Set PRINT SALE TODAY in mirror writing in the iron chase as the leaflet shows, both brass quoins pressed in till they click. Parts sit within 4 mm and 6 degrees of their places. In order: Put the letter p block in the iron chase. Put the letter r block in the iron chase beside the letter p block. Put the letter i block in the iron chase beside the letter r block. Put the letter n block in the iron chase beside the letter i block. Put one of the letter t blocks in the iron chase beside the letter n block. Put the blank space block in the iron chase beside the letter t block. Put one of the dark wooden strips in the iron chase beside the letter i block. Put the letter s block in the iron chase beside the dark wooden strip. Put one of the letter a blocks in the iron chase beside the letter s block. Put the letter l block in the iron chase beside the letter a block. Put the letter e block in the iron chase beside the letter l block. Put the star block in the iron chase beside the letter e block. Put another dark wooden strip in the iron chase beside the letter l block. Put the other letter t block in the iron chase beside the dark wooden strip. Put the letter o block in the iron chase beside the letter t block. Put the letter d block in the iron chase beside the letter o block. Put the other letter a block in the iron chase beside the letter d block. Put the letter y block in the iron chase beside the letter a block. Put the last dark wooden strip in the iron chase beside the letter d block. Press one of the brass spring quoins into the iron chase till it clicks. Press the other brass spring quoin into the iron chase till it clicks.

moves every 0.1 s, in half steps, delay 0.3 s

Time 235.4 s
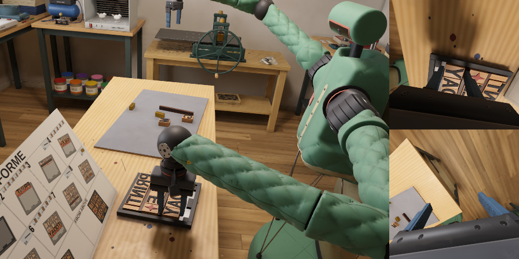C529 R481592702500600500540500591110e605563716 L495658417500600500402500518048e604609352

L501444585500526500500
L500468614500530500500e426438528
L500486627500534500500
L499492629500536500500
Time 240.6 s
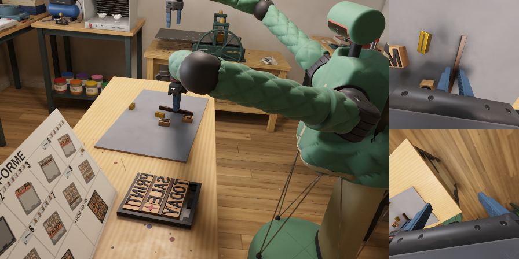C529 R482592703500600500540500591110e606563716 L493658579500600499529500596020e512571457

hold
L502496496502500501497
hold
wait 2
L503482499
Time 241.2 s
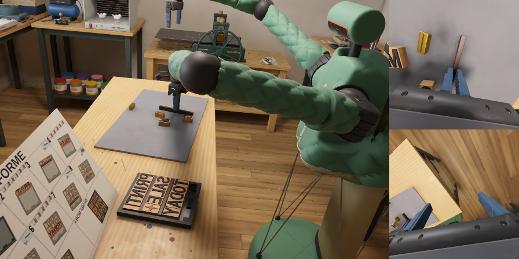C529 R482592703500600500540500591110e606563716 L493658579500600500530500595009e512571457

L503464495e502490505
L503440479500506500500e509478491
L506428456500516500500
L509442418500524500500
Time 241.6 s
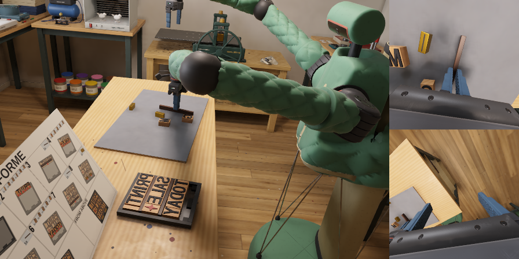C529 R482592703500600500540500591110e606563716 L493656579500600500530500595009e512571457

L511464385499528497500e528508402
L512486370499530497500e532518393
L512494370499534497500e537522393
L514498371498536499500e542528391
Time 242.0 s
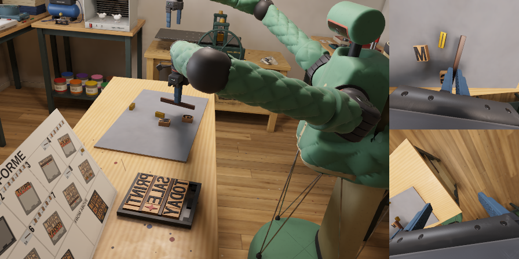C529 R482592703500600500540500592110e606562716 L494644567500600500542500591009e516566447

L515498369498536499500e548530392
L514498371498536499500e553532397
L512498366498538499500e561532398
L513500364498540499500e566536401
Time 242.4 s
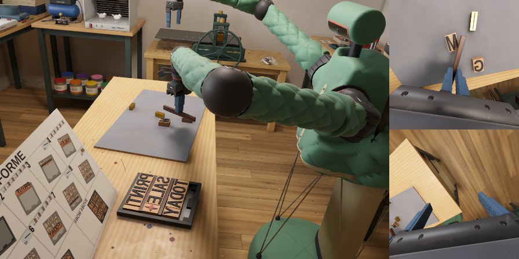C529 R482592703500600500540500591110e606563716 L496643543501600500560500580009e525569422

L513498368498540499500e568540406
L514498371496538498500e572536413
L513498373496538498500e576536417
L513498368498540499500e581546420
